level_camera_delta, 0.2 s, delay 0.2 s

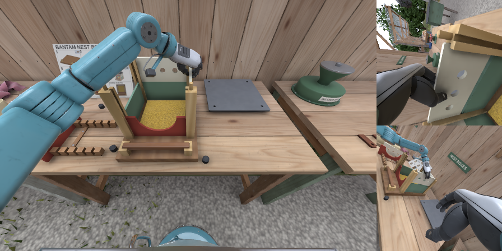R 400 125 200, -14 97 21, -54 -25 80, 58, tips 15 10 124, 23 83 126, 6 83 125. L 9 235 487, 8 79 60, -100 6 4, 3, tips 15 -37 124, 25 -55 125, 5 -55 125. Base. Head 0 48. Camera 495, 0 74 67, 100 0 0

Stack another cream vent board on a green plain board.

R500500500500500500501t500500500i500500500m500500500 L501514501500500500497t501479491i497512495m500510495 B500500500
